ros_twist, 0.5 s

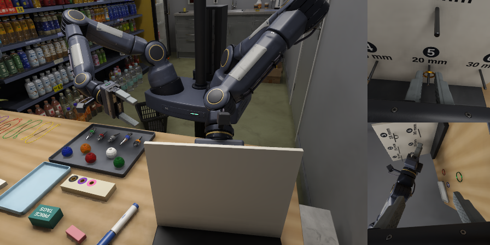R 476 -5 161, 14 96 -24, -14 -22 -96, 80. L 622 323 98, 76 26 -59, 32 -95 0, 19. Camera 960 436 487, -76 -42 -50, -46 89 -5

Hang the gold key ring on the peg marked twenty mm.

right_twist: {linear: {x: 0.000, y: 0.000, z: 0.000}, angular: {x: 0.00, y: 0.00, z: 0.00}}
right_gripper: {position: 0.080}
left_twist: {linear: {x: 0.002, y: 0.001, z: -0.005}, angular: {x: 0.00, y: 0.00, z: 0.00}}
left_gripper: {position: 0.013}
